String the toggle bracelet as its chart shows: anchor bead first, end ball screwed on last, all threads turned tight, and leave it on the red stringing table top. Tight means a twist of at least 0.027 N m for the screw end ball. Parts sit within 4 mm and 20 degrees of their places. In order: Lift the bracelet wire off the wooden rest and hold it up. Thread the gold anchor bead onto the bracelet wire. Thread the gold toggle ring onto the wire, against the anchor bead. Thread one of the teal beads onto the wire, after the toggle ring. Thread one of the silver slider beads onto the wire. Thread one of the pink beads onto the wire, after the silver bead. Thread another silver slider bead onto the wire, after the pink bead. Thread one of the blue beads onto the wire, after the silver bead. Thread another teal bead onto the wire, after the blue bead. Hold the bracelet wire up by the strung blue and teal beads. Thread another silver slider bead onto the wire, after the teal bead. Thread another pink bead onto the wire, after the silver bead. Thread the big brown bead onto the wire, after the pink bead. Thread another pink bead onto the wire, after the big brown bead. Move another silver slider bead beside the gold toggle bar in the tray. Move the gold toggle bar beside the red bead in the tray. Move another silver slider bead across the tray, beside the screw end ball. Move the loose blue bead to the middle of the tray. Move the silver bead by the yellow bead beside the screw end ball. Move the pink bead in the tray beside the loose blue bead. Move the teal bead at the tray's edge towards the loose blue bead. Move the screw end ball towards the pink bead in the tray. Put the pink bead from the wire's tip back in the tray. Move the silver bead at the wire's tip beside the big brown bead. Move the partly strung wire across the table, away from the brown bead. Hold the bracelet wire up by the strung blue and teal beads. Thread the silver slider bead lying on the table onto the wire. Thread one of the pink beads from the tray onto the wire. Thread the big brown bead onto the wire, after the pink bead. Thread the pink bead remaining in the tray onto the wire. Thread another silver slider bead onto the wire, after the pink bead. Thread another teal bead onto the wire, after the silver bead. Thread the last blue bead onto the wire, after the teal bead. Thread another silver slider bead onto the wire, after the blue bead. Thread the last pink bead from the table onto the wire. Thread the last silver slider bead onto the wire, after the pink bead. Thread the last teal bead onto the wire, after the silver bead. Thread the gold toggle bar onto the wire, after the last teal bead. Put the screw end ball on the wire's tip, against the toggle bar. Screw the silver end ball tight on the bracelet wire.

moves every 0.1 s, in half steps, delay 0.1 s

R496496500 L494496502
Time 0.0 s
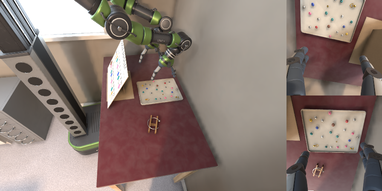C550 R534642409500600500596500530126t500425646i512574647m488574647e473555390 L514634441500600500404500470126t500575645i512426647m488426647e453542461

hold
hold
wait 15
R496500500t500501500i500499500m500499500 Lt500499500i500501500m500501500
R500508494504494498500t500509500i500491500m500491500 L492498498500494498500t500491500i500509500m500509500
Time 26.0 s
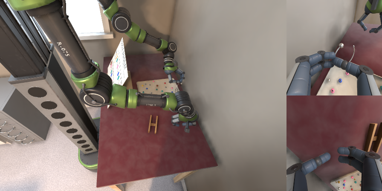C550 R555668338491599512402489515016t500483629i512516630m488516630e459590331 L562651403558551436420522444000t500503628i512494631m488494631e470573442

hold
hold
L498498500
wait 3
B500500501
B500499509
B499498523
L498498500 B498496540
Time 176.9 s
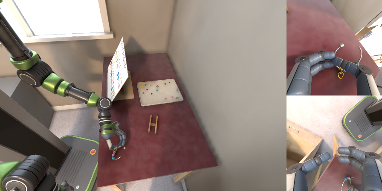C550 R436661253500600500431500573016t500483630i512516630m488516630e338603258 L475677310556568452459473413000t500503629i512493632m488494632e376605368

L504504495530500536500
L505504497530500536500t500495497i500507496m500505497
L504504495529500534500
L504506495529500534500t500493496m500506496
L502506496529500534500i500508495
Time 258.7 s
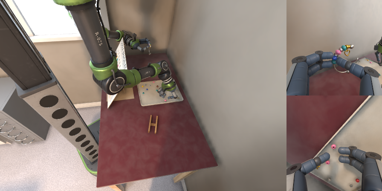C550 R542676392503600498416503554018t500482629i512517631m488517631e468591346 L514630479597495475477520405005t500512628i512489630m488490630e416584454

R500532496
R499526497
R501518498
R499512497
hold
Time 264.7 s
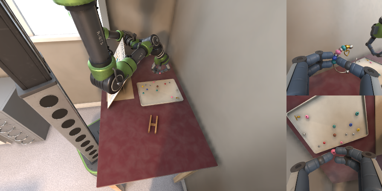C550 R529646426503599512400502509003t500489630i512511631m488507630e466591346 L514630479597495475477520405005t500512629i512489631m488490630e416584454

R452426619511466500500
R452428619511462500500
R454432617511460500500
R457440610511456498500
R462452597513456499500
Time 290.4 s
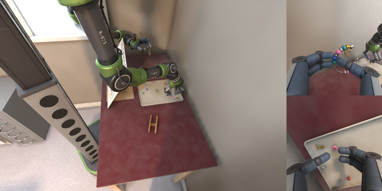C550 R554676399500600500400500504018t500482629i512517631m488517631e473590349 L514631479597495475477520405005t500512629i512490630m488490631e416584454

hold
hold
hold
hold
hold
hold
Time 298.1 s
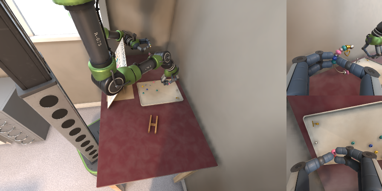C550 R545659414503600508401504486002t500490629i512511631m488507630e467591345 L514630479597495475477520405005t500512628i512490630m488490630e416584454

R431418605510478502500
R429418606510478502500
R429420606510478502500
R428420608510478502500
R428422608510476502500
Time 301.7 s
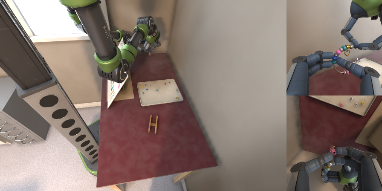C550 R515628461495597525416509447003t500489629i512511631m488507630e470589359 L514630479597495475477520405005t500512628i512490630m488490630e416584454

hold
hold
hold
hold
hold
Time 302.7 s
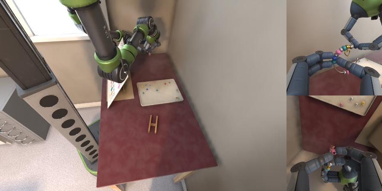C550 R515628461495597525416509447003t500489629i512511631m488507630e470589359 L514630479597495475477520405005t500512628i512490630m488490630e416584454

hold
hold
hold
hold
hold
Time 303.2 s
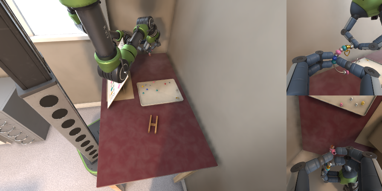C550 R515628461495597525416509447003t500489629i512511631m488507630e470589359 L514630479597495475477520405005t500512628i512490630m488490630e416584454

hold
hold
hold
hold
hold
hold
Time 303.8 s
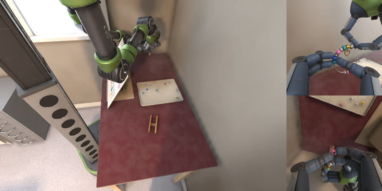C550 R515628461495597525416509447003t500489629i512511631m488507630e470589359 L514630479597495475477520405005t500512628i512490630m488490630e416584454

hold
R501502498
R499512502
R498522506
R495528507t500503499i500496498
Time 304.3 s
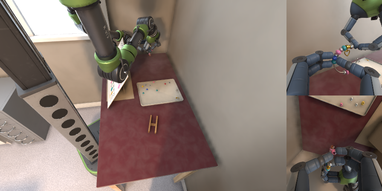C550 R515629461495597525416509447003t500489629i512511631m488507630e470589359 L514630479597495475477520405005t500512628i512490630m488490630e416584454

R495528507
R496522505
R497516503
R499510502
R499510502
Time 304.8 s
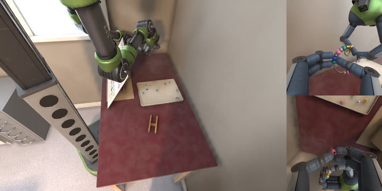C550 R514634463494597525416509447002t500490629i512511631m488507630e470589359 L514631479597495475477520405005t500512628i512490630m488490630e416584454

R500508500
R498508499
hold
hold
hold
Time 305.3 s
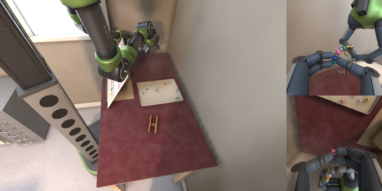C550 R514636463494597525416509447002t500490629i512511631m488507630e470589360 L514631479597495475477520405005t500512628i512490630m488490630e416584454

hold
R501500498
hold
hold
hold
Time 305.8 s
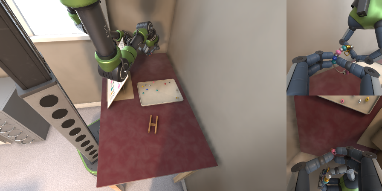C550 R514636463495597525416509447002t500490629i512511631m488507630e470589360 L514631479597495475477520405005t500512628i512490630m488490630e416584454

hold
hold
hold
hold
hold
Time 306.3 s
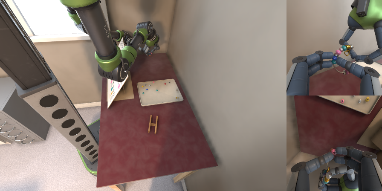C550 R514636463495597525416509447002t500490629i512511631m488507630e470589360 L514630479597495475477520405005t500512628i512490630m488490630e416584454

hold
hold
hold
hold
hold
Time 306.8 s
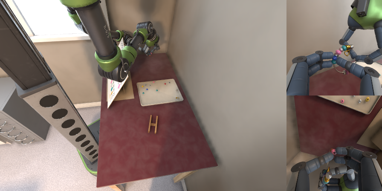C550 R514636463495597525416509447002t500490629i512511631m488507630e470589360 L514631479597495475477520405005t500512628i512490630m488490630e416584454

hold
hold
hold
R498502499
R498504499
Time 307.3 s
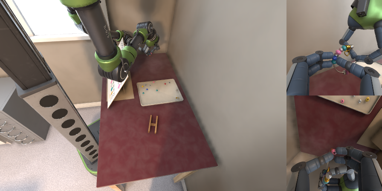C550 R514636463495597525416509447002t500490629i512511631m488507630e470589360 L514631479597495475477520405005t500512628i512490630m488490630e416584454

R498506499
R498506499
hold
hold
hold
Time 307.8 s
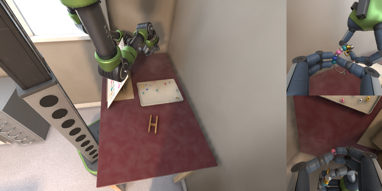C550 R514637463494597525416509447002t500490629i512511631m488507630e470589360 L514631479597495475477520405005t500512628i512490630m488490630e416584454

hold
hold
hold
hold
hold
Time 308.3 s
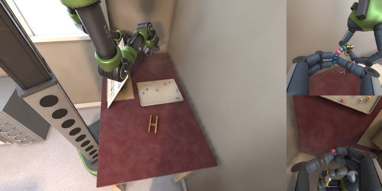C550 R514637463495597525416509447002t500490629i512511631m488507630e470589360 L514631479597495475477520405005t500512628i512490630m488490630e416584454

hold
hold
hold
hold
hold
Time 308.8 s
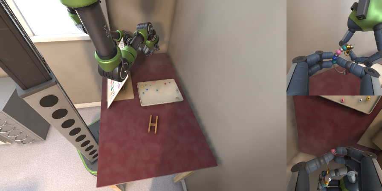C550 R514637463495597525416509447002t500490629i512511631m488507630e470589360 L514631479597495475477520405005t500512628i512490630m488490630e416584454

hold
hold
hold
hold
hold
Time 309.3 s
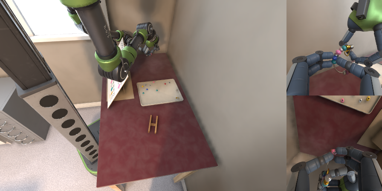C550 R514637463495597525416509447002t500490629i512511631m488507630e470589360 L514631479597495476477520405005t500512628i512490630m488490630e416584454

hold
hold
hold
hold
hold
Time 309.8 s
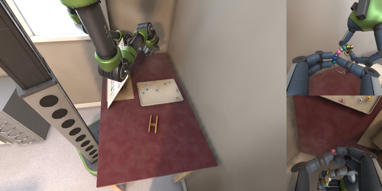C550 R514637463495597525416509447002t500490629i512511631m488507630e470589360 L514631479597495476477520405005t500512628i512490630m488490630e416584454

hold
hold
hold
hold
hold
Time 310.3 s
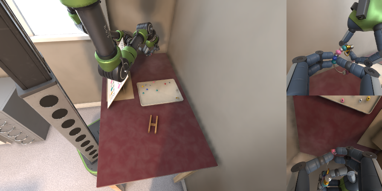C550 R514637463495597525416509447002t500490629i512511631m488507630e470589360 L514631479597495475477520405005t500512628i512490630m488490630e416584454

hold
hold
hold
hold
hold
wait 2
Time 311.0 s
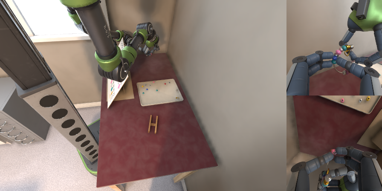C550 R514637463495597525416509447002t500490629i512511631m488507630e470589360 L514631479597495475477520405005t500512628i512490630m488490630e416584454

hold
hold
hold
hold
hold
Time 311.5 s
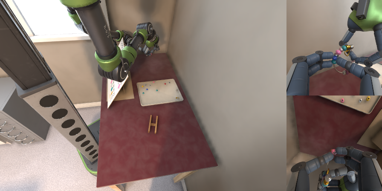C550 R514637463495597525416509447002t500490629i512511631m488507630e470589360 L514631479597495475477520405005t500512628i512490630m488490630e416584454

hold
Li500504496
hold
hold
hold
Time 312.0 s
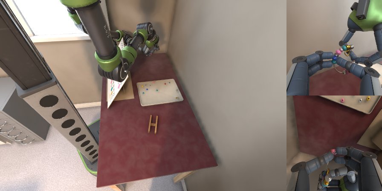C550 R514637463495597525416509447002t500490629i512511631m488507630e470589360 L514631479597495476477520405005t500512628i512490630m488490630e416584454

hold
hold
hold
hold
hold
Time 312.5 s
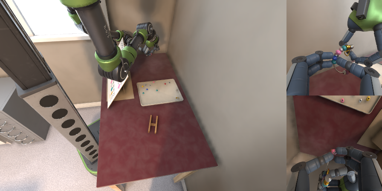C550 R514637463495597525416509447002t500490629i512511631m488507630e470589360 L514631479597495475477520405005t500512629i512490630m488490630e416584454

Rt500502499i500496498
Rt500501500i500499500
Rt500499500i500501500m500501500
Rt500498500i500502500m500503500
Rt500496500i500504500m500504500
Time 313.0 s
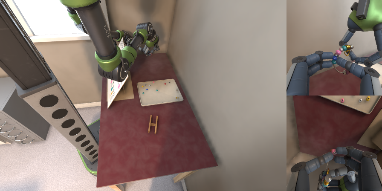C550 R514637463495597525416509447003t500489630i512512632m488507630e470589360 L514631479597495475477520405005t500512629i512490630m488490630e416584454

Rt500495500i500505500m500506500
Rt500494500m500508501
Rt500495500i500503499m500507501
hold
hold
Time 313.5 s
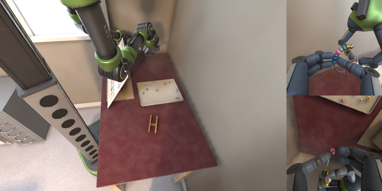C550 R514637463495597525416509447017t500482630i512517631m488516631e470589360 L514630479597495475477520405005t500512629i512490630m488490630e416584454

hold
R499496497 Li500504498
R500492496
R500482494
R504476489498500499500t500501500m500499500
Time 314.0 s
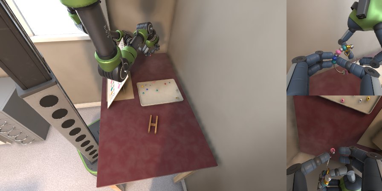C550 R514637463495597525416509447019t500481630i512518631m488517631e470589360 L514630479597495475477520405005t500512628i512490630m488490630e416584454

R517482470495500496500t500503498i500498499m500498499
R532498448491500490500t500501500i500499500m500499500
R552526430488500487500t500501500i500498500
R565552424486500486500
R576574426487500489500
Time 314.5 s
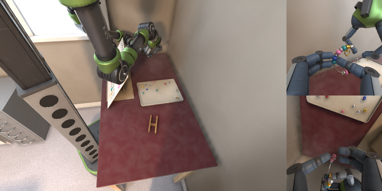C550 R520636456499598520416510446016t500483629i512517630m488516631e470589357 L514631479597495475477520405005t500512628i512490630m488490630e416584454

R579588436488502491500
R582598445488502493500
R585602455487502495500
R587602462486502497500
R587602466488502498500
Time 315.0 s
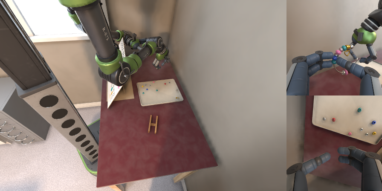C550 R535654445504599512416509446016t500483629i512516630m488516631e472589356 L514630479597495476477520405005t500512628i512490630m488490630e416584454

R587602462487502501500
R584598458486502503500
R568582459487502506500
R549564465487500506500
R528540476
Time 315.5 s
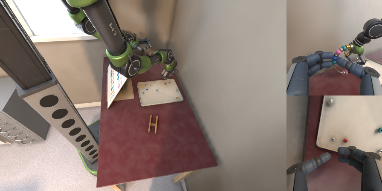C550 R551673438501600503415503447016t500483629i512516630m488516631e482586364 L514631479597495476477520405005t500512628i512490630m488490630e416584454

R512520485495500502500
hold
hold
hold
hold
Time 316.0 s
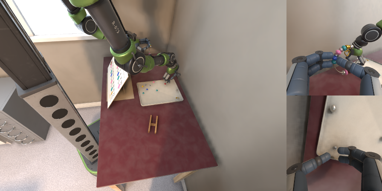C550 R553676435500600500415500447016t500483629i512516630m488516631e486584367 L514630479597495475477520405005t500512628i512490630m488490630e416584454

hold
hold
hold
R498498499
hold
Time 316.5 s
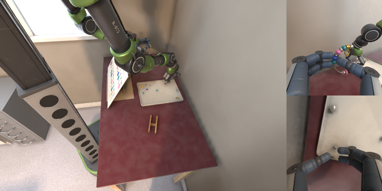C550 R553676436500600500415500447016t500483629i512516630m488516631e486584368 L514631479597495475477520405005t500512628i512490630m488490630e416584454

hold
hold
hold
hold
hold
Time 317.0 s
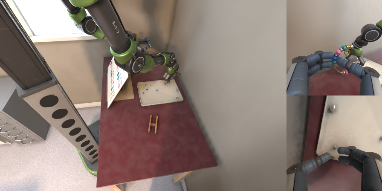C550 R553676436500600500415500447016t500483629i512516630m488516631e486584368 L514631479597495475477520405005t500512628i512490630m488490630e416584454

hold
hold
hold
hold
hold
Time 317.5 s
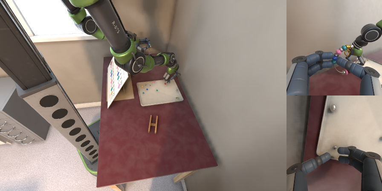C550 R553676436500600500415500447016t500483629i512516630m488516631e486584368 L514631479597495475477520405005t500512628i512490630m488490630e416584454

hold
R498510499501500496500
R496520499505500493500
R496528499
R496528499504500495500
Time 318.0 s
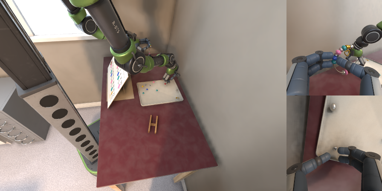C550 R553678436502600501415502447016t500483629i512516630m488516631e486584368 L514631479597495475477520405005t500512628i512490630m488490630e416584454

R496524499
R498518499
hold
hold
hold
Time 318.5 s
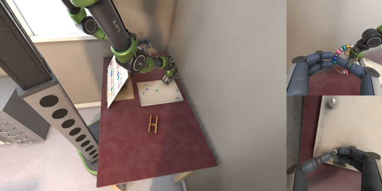C550 R553682436503600502415503447016t500483629i512516630m488516631e487583369 L514630479597495475477520405005t500512628i512490630m488490630e416584454

Rt500504500i500496500m500496500
Rt500505500i500495500m500495500
Rm500495500
Rt500505500i500495500m500495500
Rt500504500i500495500m500495500
